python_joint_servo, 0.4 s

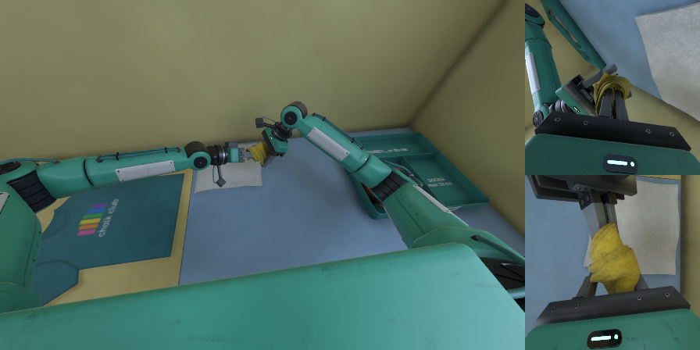R joints 52 30 -50 98 76 -87 129, 596 -73 88, 0 49 -87, 97 22 13, 52. L joints 76 36 -98 105 85 -10 29, 590 -48 117, 27 -89 -37, 67 45 -59, 4. Torso joints 562. Base. Head -8 52. Camera 130 -10 586, 61 -8 -79, -14 -99 0
right.servo_j([0.902, 0.520, -0.866, 1.716, 1.327, -1.513, 2.247])
right.gripper.move(0.052)
left.servo_j([1.335, 0.634, -1.711, 1.833, 1.476, -0.167, 0.511])
left.gripper.move(0.004)
torso.move(0.562)
base.move(0.000, 0.000, 0.000)
head.move(-0.138, 0.907)

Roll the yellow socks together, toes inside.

right.servo_j([0.896, 0.538, -0.851, 1.704, 1.346, -1.512, 2.219])
right.gripper.move(0.071)
left.servo_j([1.338, 0.627, -1.710, 1.830, 1.478, -0.172, 0.507])
left.gripper.move(0.000)
